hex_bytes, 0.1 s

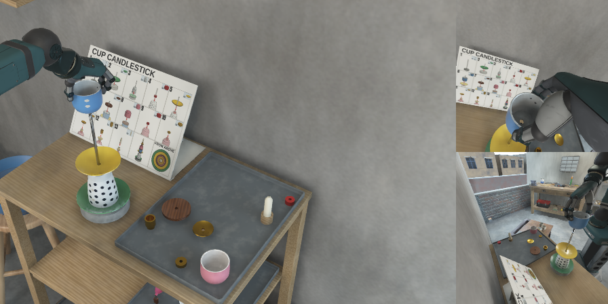R -320 729 1096, -22 94 26, 79 1 61, 64, tips 15 6 125, 21 85 125, 4 85 125. Base. Camera 1121, 2 64 77, 100 -3 0

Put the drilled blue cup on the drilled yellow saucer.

7E080982B7F680181B7DA800800800800800800800800800800800800
